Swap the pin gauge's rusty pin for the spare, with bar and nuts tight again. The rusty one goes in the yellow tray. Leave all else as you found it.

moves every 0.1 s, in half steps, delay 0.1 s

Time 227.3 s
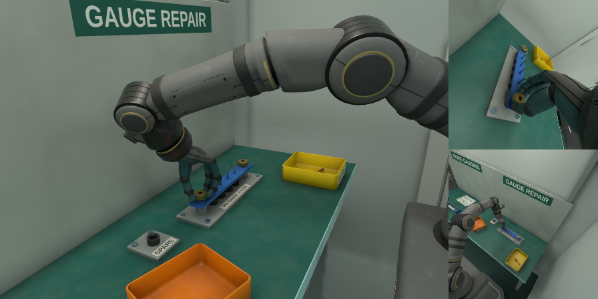C520 R486574386500600500579500561020t513523605i520556605m505555605e542511350

Rt501503499i500499499m500498499
R500498500500496500500t500499500i500501500m500501500
R499498502500466500500
R499498502500424500500t500498500i499502500m500502500
R499498502500390500500t500497500i499503500m500503500
R500498500498374499500t500496500i500504500m500504500
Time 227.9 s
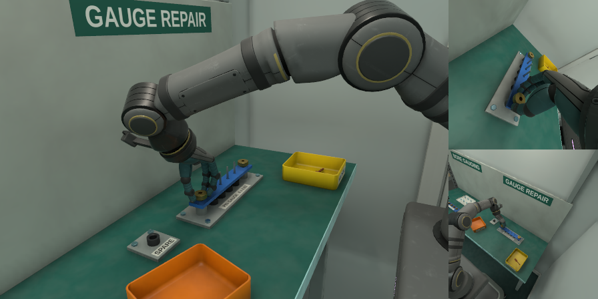C520 R486574386500600500560500580024t513521605i519558605m505557606e544506348

R503500499500368500500
R503500499500368500500
R503500499500368500500
R501500498500368500500
R501500498500378500500i500499500
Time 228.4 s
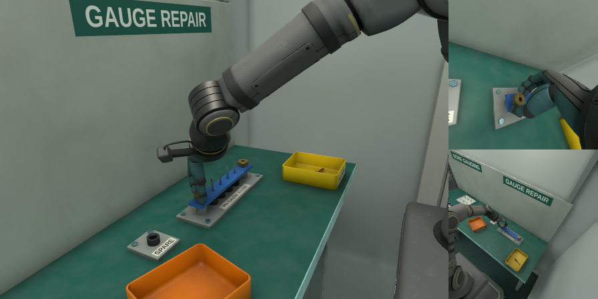C520 R486574386500600500475500597031t513518605i520561605m505561606e562488346

R502500501497390501500
R501500503497402501500
R500500504499410502500
R498498504499414502500
R498498504499416502500e527514604
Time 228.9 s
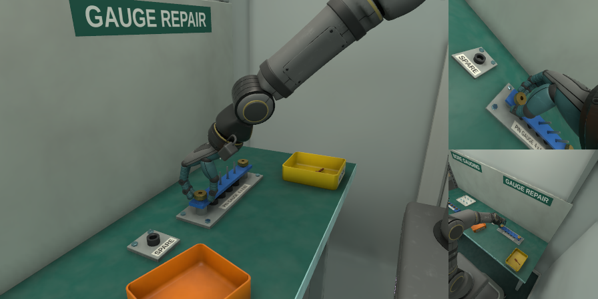C520 R486574385501600500408501540030t513518605i520560605m505561606e572482358

R496498503497412501500
R497496501497402501500
R497496501496392503500
R496494503495382502500
R498494504495374502500
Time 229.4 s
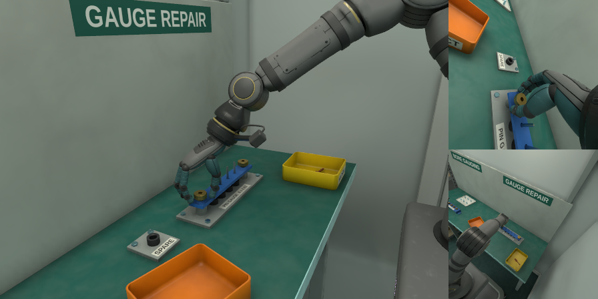C520 R486574385501600502405501469031t513518605i520560605m505561606e578489384

R500496504497370501500m500499499
R500500504497368501500
R501500503498368499500
R502502501498386499500
R503502499498426499500
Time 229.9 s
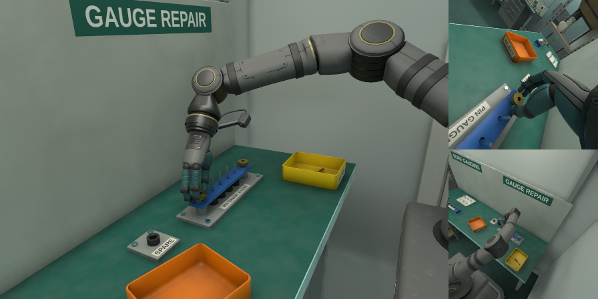C520 R486574386499600500465500406030t513518605i520560605m505560605e568512399

hold
hold
hold
hold
Rt500505500i500496500m500496500
R500498500502502501500t500506500
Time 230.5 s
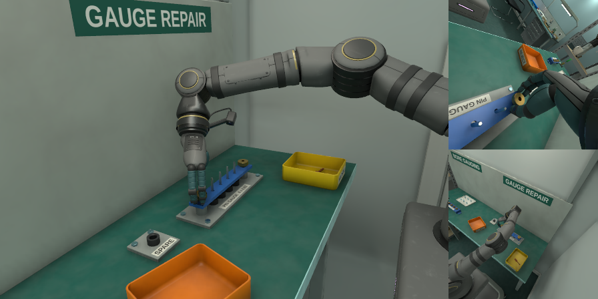C520 R486574385500600499496499400030t513518605i520560605m505560605e560518397

Ri500495500m500496500
R502498501500510500500t500505499i500499500m500499500
R500500500500546500500t502519494i499493498m500494497
R500498500500588500500t503530487i498488495m500488494
R501498498500618500500t504531486i498486495m499488495
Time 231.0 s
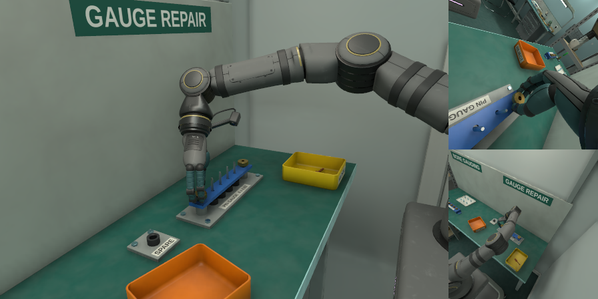C520 R486574386500600500488500401021t512522605i520556605m505556604e562516398

R501498498498630499500t505532484i498485494m499488495
R502498496499632502500t506532484i498484494
R500498496499632502500t506530486i498485495m500490496
R500500496500628500500t506526489i499488496m500492497
R499500497500622500500t507521492i499491498m500494498
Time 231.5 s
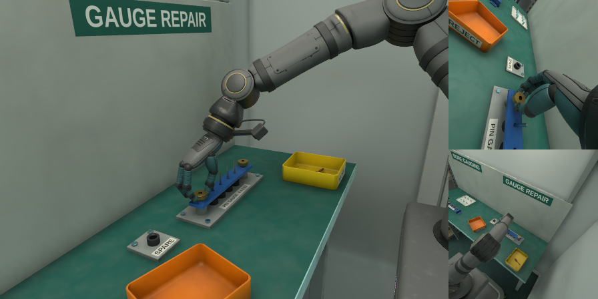C520 R486574386501600501413501451017t510525604i519555604m504553603e578496392

R499500497500608500500t507517494i499494498m500496498e479436363
R499498497501596503500t507514496i499495499m501498499
R499498497501586503500t506512496e475476388
R497496496501584503500t505515495i499492498m500496499
R496498498501586503500t506521492i498489496m500492497
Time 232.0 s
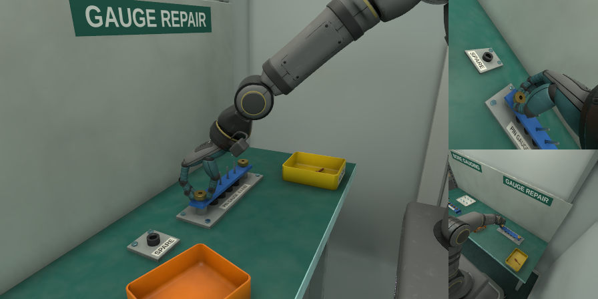C520 R486574386501600500404501529019t511524604i520556605m505555604e574483365

R496496498502592501500t507528487i498484494m500487495
R496496500502602501500t507531485i498482493m500486494e461518437
R496496500502616501500t507534483i497480493m499484494
R494496499504626502500m499485494
R494496499504630500500t508533484i497483494m499488495
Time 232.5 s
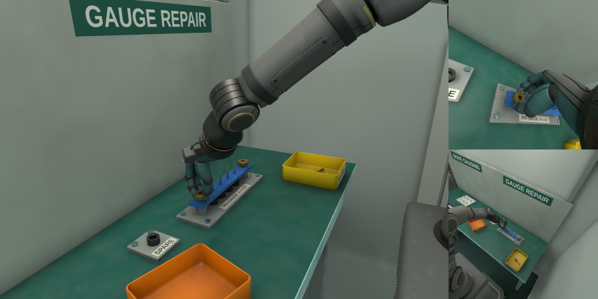C520 R486574386500600499456501590017t511525604i519555604m504553603e566485349

R496498498503632499500t507528489i499487496m501492497
R496498498500632500500t507522492i500490497m501495498
R497498501500632500500t506516495i500493498m501498499
R497498501500632500500t506511497i500495498m500498499
R497498501501604498500t505508498i499496499m500499499
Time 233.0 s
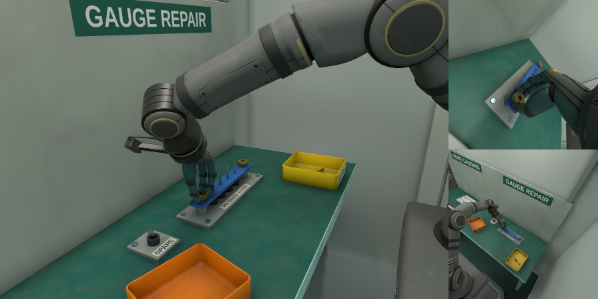C520 R486574385500600500543501590018t511524604i520555605m505554604e549499345

R499498502501562498500t505506499i499496499m500499500
R499498502t504510498i499494499m500497499
Rt505518494i499489497m500493497
Rt505528489i498484495m500488495
Rt505525490i498486495m500490496
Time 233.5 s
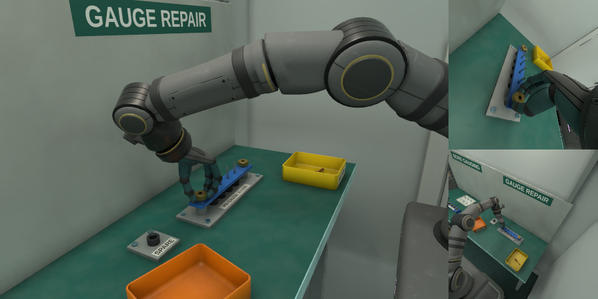C520 R486574385500600500579500561019t513524604i520556605m505555604e541511349

Rt502512497i499493498m500496499
R498498504499498502500t500499500i500501500m500501500
R498498504499470502500t500498500m500502500
R498498504500426500500t501498500i500502500m500502500
R498498504500390500500t501498500i500502500m500503500
R500498500500372500500t501497500i500503500m500503500
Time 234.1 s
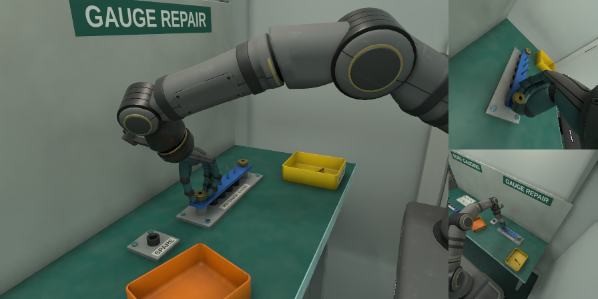C520 R486574386500600500568500573023t512522604i520557605m505557604e544507347

R503498499500368500500m500503500
R503498499500368500500m500502500
R503500499500368500500t500498500
R502500501499370502500
R501500498499378502500m500500501
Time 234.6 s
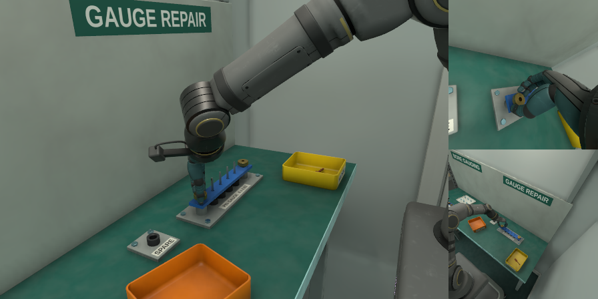C520 R486574386501600500476500597028t513519604i520560605m505560604e561488346

R500500500499390502500
R500500500500400500500m501501501
R501500503500408500500
R500500504499414502500
R498498504497416501500e529512608
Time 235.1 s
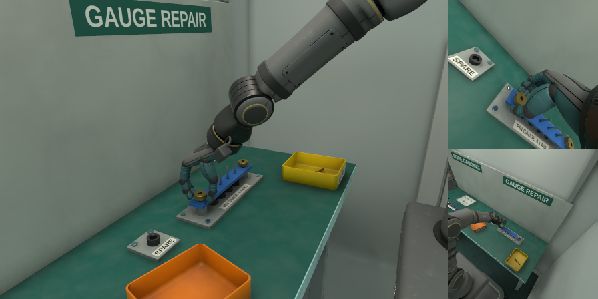C520 R486574385501600500415501553030t513518604i520560605m505560605e572482358

R496498503497412501500
R496496500497402501500
R497494501496392503500
R499494502495382502500
R498494504495374502500
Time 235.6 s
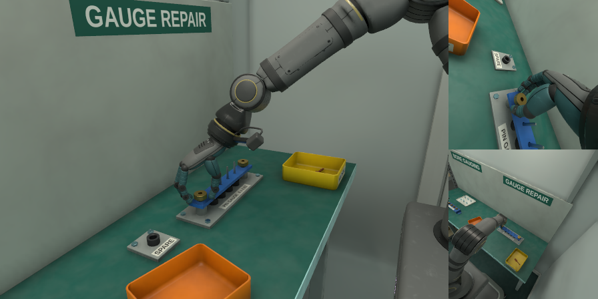C520 R486575385501600502402502479030t513518604i520561605m506561606e578489383

R500496504497370501500
R500500504497368501500
R501502503500368500500
R502504501498382499500
R503502499498422499500
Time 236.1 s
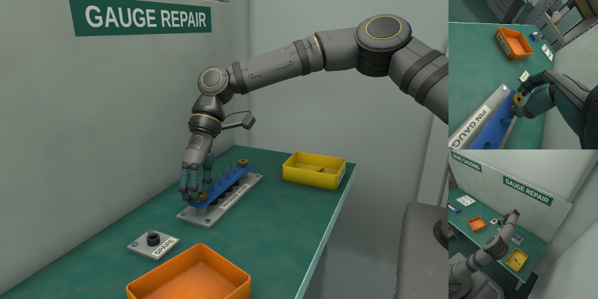C520 R486574386500600500463500407030t513518604i520561605m506561606e568512400

hold
hold
hold
hold
Rt500504500i500496500m500495500
R500498500503502499500t500505500i500495500m500494500
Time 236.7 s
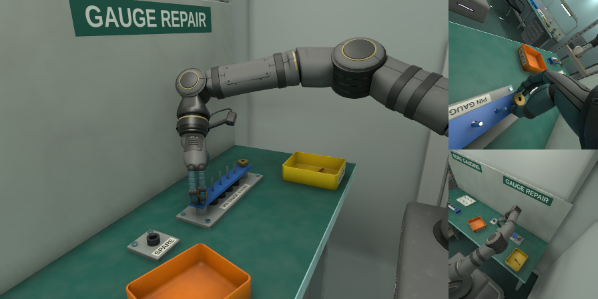C520 R486574385500600499496499400030t513518604i520561605m506561606e560518397

Ri500495500m500494500
R500500500500510500500t500501500i499500500m500499499
R500500500500546500500t501511497i499496498m499495497
R499498502500588500500t503528489i498488496m499488494
R502498501500618500500t505540478i498480492m499481491
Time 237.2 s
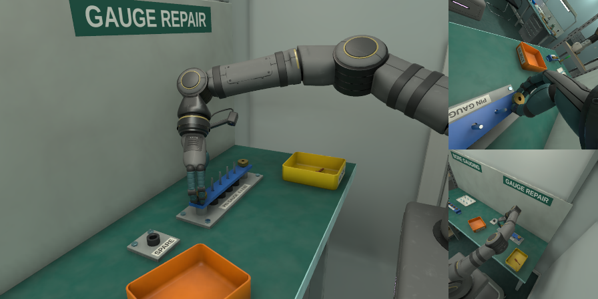C520 R486574386500600500487500401022t513521604i520556605m506555605e562517398

R503498499499628502500t506540477i497479492m499482491
R504498497499632502500t507541476i497478491m498480490
R504498497500630500500t510539478i497480492
R501500498500626500500t511536482i497484494m497483492
R502500496500620500500t513528488i493488496m500488495
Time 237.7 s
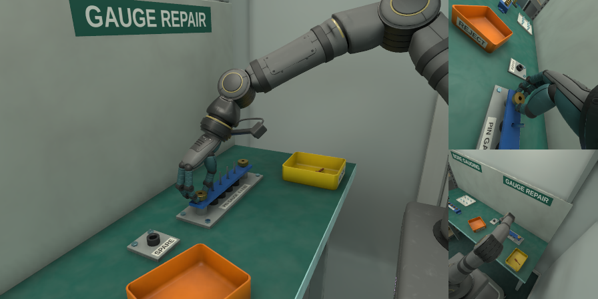C520 R486574386500600500418501443015t507525603i522552604m505552604e578496393

R503498495502608501500t515519493i493491497m502493498
R500498496501594503500t514512497i496493498m503497499e475458367
R498498495499584502500t511507498i497494498m502499499e475478388
R497498492500582500500t507504500i497495499m501501500
R496498491501586498500t504503500i499496499e469500407
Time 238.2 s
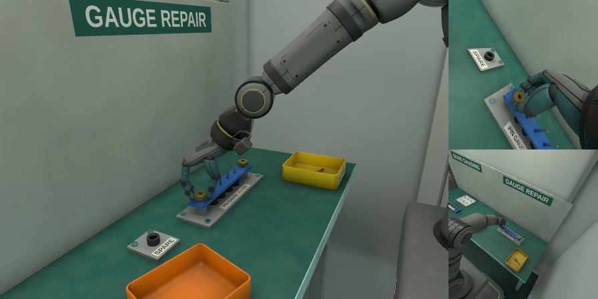C520 R486575387500600499404501529017t512525604i520556605m505552604e574483366

R495496493503590499500t503507499i499492498m501498500e467508420
R495496497504602500500t504515495i499488496m500493497e460518434
R496496498504614500500t504524491i498485495m500488495
R496496498504626500500
R496496498504630500500t504526489i497486495
